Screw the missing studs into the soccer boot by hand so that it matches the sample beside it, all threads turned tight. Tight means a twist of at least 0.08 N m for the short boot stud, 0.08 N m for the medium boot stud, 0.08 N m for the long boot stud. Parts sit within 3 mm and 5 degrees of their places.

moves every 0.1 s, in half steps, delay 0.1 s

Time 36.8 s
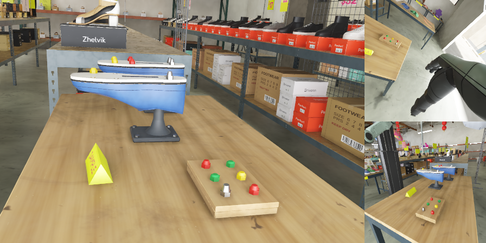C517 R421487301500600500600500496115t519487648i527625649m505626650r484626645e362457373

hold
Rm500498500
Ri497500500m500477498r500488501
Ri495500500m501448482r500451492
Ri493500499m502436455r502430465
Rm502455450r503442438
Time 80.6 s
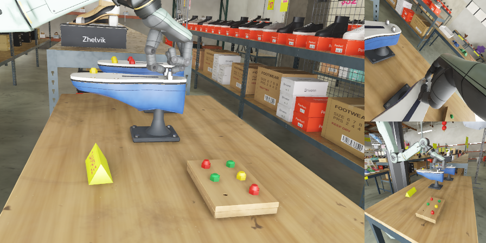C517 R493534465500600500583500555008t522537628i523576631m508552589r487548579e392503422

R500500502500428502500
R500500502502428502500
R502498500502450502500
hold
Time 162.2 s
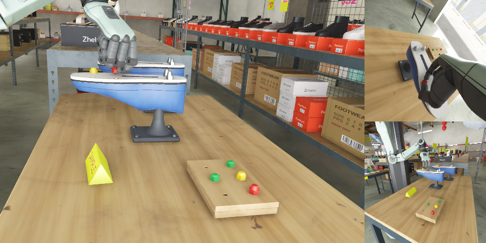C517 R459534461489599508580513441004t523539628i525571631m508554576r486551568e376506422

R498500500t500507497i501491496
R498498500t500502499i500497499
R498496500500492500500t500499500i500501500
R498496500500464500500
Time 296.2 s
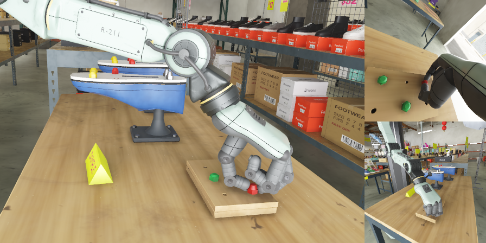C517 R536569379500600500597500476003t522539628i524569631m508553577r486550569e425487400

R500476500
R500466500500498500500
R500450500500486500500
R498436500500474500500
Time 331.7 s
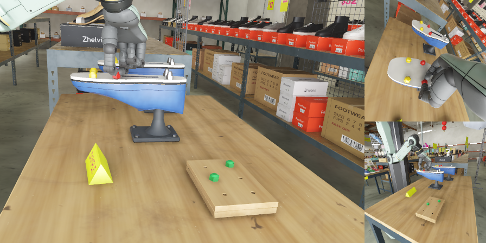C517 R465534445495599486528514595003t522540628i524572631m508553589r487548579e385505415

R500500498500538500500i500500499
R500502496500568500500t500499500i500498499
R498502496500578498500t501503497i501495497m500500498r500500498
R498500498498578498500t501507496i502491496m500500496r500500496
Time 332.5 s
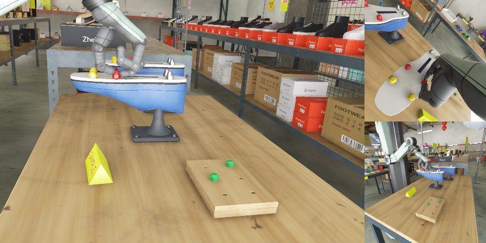C517 R464534444486599495593515535003t523540628i524572631m508553584r487549575e370507415

R496500498498570500500m500500496r500501497
R496500498500570500500m500500496r500501497
R496500500500572500500
R494500500498572500500m500501497r500501497
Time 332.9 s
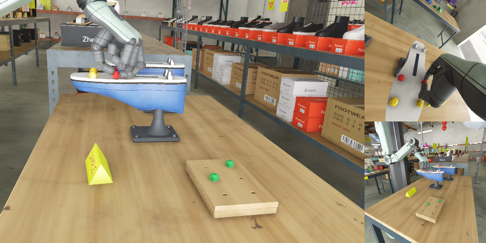C517 R464534444486599503597514481003t523540629i524571631m508553579r487550571e367507415

R494502500498574500500
R496502502500576502500
R496500502500560502500r500502499
R498500502498528502500
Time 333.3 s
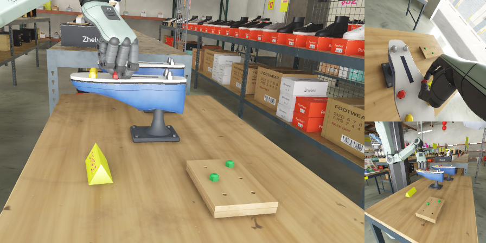C517 R463534444490599510572514432003t523541629i524571631m508554576r487550568e373507418

hold
hold
R498498502t500507496i501492496
R500496502502492500500t500502499i500497499
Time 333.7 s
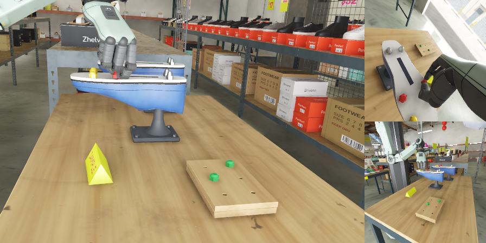C517 R463534444490599510567514427003t523541629i524571631m508554576r487552568e375507419

R500496502502462500500t500499500i500501500
R502496500500434500500
R502498500500424500500t500498500i500501500
R502498500500424500500t500498500i500502500m500500501r500500501
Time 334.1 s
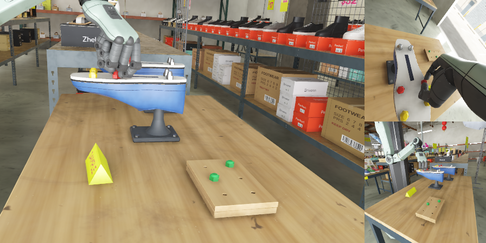C517 R463533444487599506588514454004t523540628i524572631m508554576r487552568e372507417

R502500500500426500500t500497500i500504499m500499504r500498503
R502500502502428500500
R502500502502430500500t499498500m500499506r500498505
R502500500502432498500i499500500m500500507r500499506
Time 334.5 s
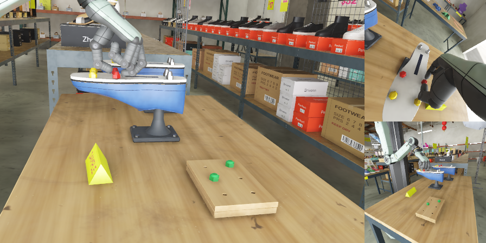C517 R464533444485599498598515509008t523537628i524576630m508553580r487550571e368507415

R502500500502432500500m500500507r500499507
R502500502500430500500m499500505r500499505
R502500502500426500500r500499503
R502500502502424500500m500500502
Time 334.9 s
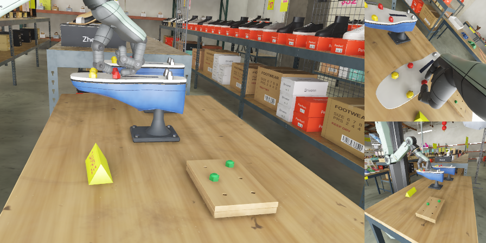C517 R464533444488599491580515559008t522537628i524576630m508552588r487549578e371507415

R500500502502420502500r500500501
R500500502500416502500
R502500502500428500500
R500500502500462500500
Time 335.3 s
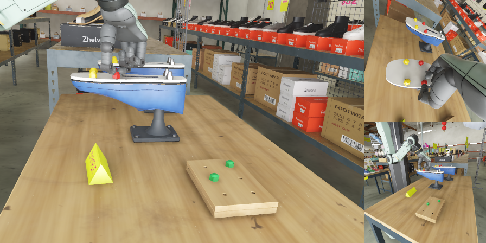C517 R465533445496599487531514594009t522536628i524576630m508552589r487548579e382506415

R498500500500490502500
R498498500
hold
Rt500502500i500498500
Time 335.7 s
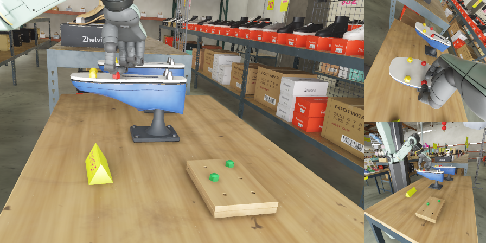C517 R464533445497599486521514597009t522536628i524576630m508552589r487548579e386505416

R502504500500502500500t500504500i501495500
R500506500
R498504500500502500500i501495500
R500500498500516500500t500501500i500495500
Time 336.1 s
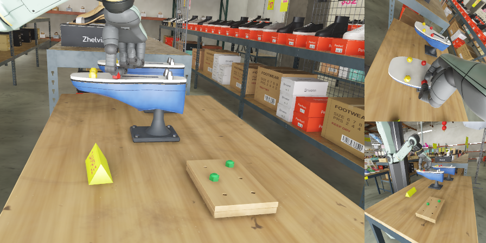C517 R465534445496599487522514596003t522540628i524572630m508552589r487548579e386505416

R500500498500550500500t500502500i499500500
R500502496498576500500t500500499i500497498
R498500494498582498500t500504497i501494496m500500497r500500497
R498500496500580498500t501508496i502490495m500499496r500500496
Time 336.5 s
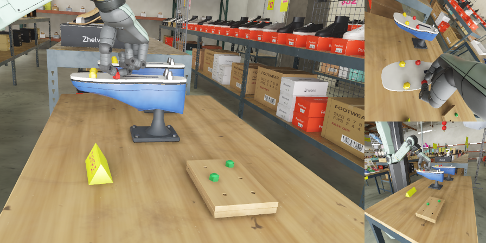C517 R465534444491599488559515579002t522540628i524571631m508552589r487548579e379506415

R498500496500576498500
R496500496500574498500t501509497i502489495m500500496r500500497
R496500498500572500500m500500496r500500497
R496500498500570500500m500500496r500500497
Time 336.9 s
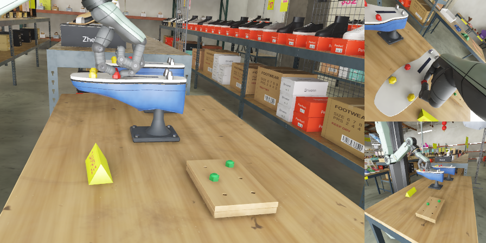C517 R464534444487599496593514534000t523542628i524571631m508552584r487549575e369507415

R496500498498570500500i502489494m500500496r500501497
R496500500498570500500m500500496r500501497
R496500500500570500500
R496502500500572500500m500501497r500501497
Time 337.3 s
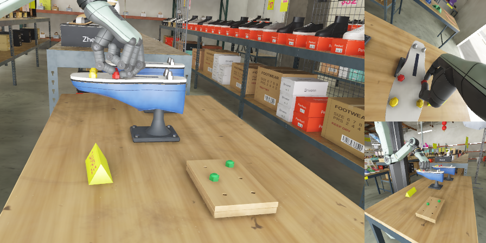C517 R464534444486599503597514481000t522542628i524571631m508552579r487550571e368507415

R496502500498576500500
R496500502500578500500
R496500502500560500500m500501499r500502499
R498500502500526502500
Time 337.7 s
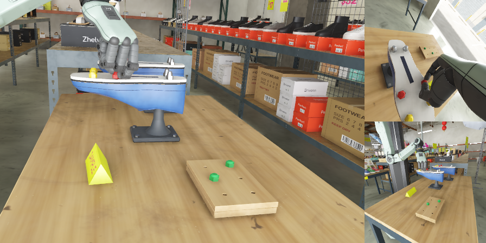C517 R463534444490599510572514432001t522542628i524571631m508553577r487550568e373507418

hold
R500500500500500500500
hold
hold
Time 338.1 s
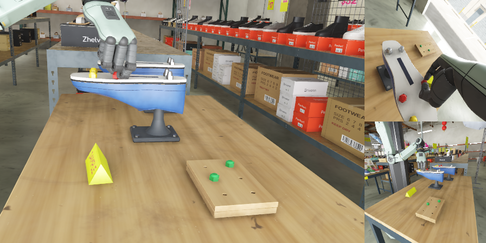C517 R463534444490599509568513428001t522542628i524571631m508554576r487552568e375507420

Rt500503498i501494497
R500496500502498500500t500499500i500499500
R500496500502476500500i500501500
R502496500502444500500
R500496500502426500500t501498500i500502500
